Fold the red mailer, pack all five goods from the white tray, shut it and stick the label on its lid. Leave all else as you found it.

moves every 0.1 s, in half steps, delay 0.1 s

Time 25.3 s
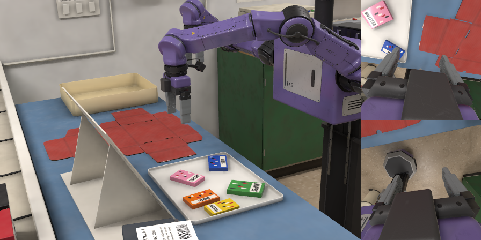C519 R512604694500600500459500591094e555590753 L496615577500600500459500591094e579549568

hold
B500500498
B500500491
B500500481
B500500471
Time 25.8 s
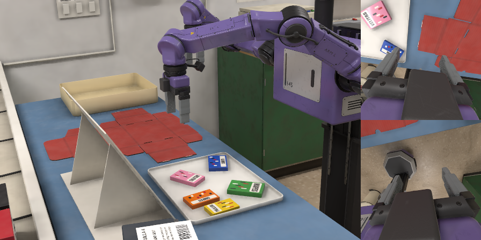C519 R512604695500600500460500592094e556590754 L496615578500600500460500592094e579549568

R502500504 B500500463
L500500504 B500500455
B500500447
R501500502 B500500440
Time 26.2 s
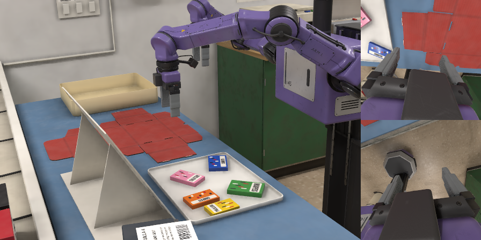C519 R520604710500600500472500596094e569590761 L489615596500600500472500596094e571549574

L501498502 B500500435
B500500429
B500500425
B500500421
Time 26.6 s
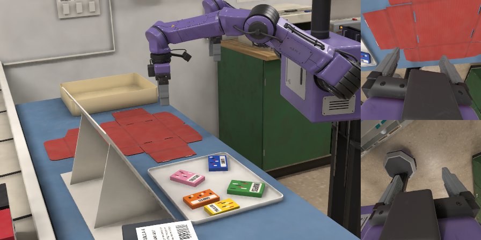C519 R537604731500600500492500600094e594590770 L483615625500600500492500600094e560549587

L500500500 B500500419
B500500418
B500500418
R502500499 B500500419
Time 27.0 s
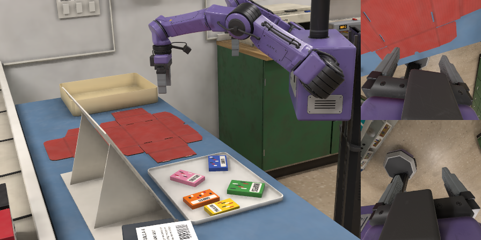C519 R558604748500600500513500599094e626590775 L484615656500600500513500599094e549549605

B500500421
B500500424
B500500428
B500500433
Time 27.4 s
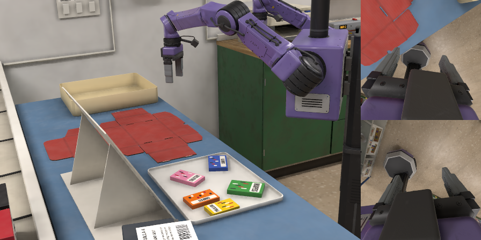C519 R590604763500600500539500592094e659590772 L493615694500600500539500592094e543549625

R499498498 B500500439
B500500446
B500500454
B500500462
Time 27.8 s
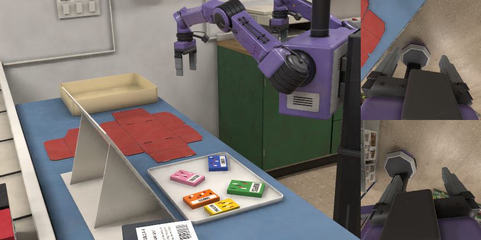C519 R612604768500600500554500584094e683590764 L505615717500600500554500584094e542549641

R497500499 L498500496 B500500470
B500500479
B500500489
R497498499 L496500497 B503500497
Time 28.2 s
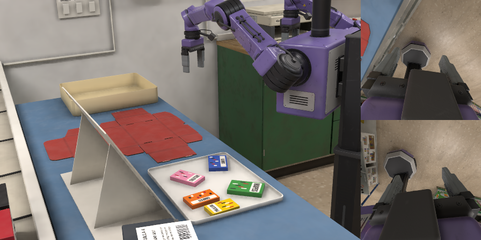C519 R623604769500600500561500579094e694590758 L512615727500600500561500579094e543549649

B513500500
R496500500 B528500501
L494504505 B542500501
B551500501
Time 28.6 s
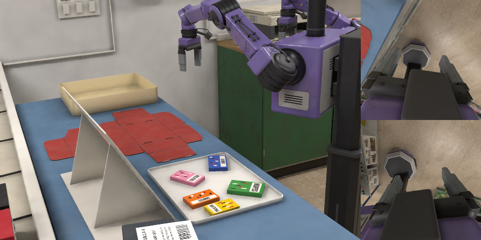C519 R617603773499600501561500579094e690590762 L506614731499600500561500579094e538549653

B556500501
B556500501
B551500501
B542500501
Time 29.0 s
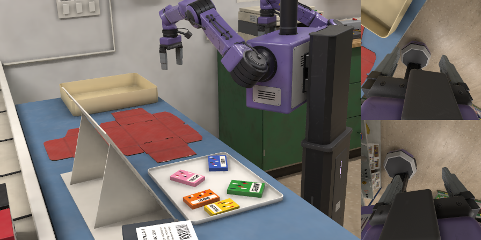C519 R597604789500600500561500579094e672590776 L486615746500600500561500579094e520549667

B529500501
hold
B502500504
B499500513
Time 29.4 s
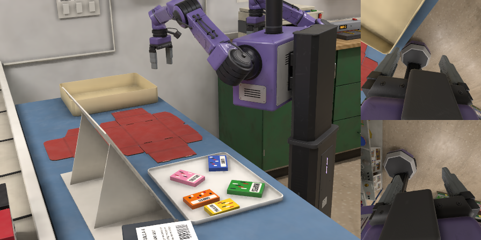C519 R588604795501600500561500579094e661590784 L477615753501600500561500579094e510549675

B500500525
R492502502 L493504499 B500500536
B500500545
B500500553
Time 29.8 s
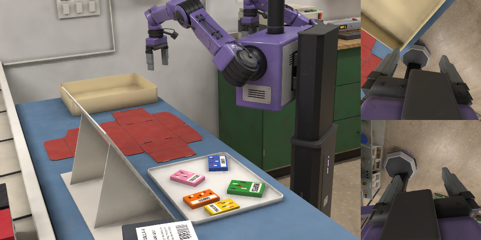C519 R578604794500600500554500584094e653590788 L472615742500600500554500584094e509549669

B500500561
R501498497 B500500567
L497500499 B500500573
L496502497 B500500577
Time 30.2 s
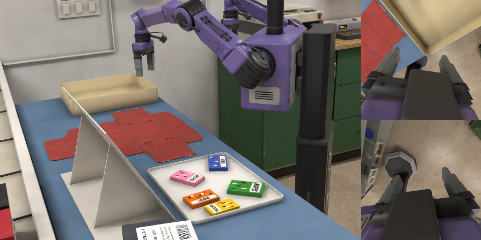C519 R554604788500600500537500593094e630590796 L460614717500600500537500593094e510548653

B500500579
R501498497 B500500580
B500500580
B500500578
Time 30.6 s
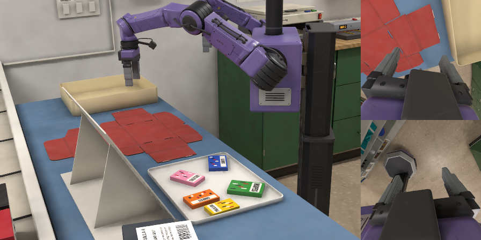C519 R526604774500600500514500599094e598589800 L451615682500600500514500599094e515548633

B500500574
B500500570
B500500564
B500500556
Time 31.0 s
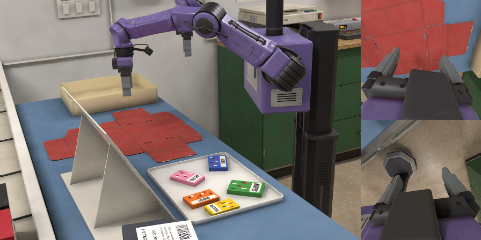C519 R503604756500600500492500600094e568589797 L450615650500600500492500600094e524548615

L501500502 B500500548
B500500539
R501500502 B500500529
L499498503 B500500518
